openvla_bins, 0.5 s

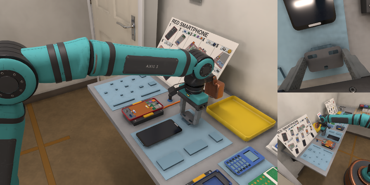R 197 90 868, 0 82 57, -51 -49 71, 69. Camera 594, 0 -82 -57

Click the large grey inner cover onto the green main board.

78 100 144 128 128 128 156
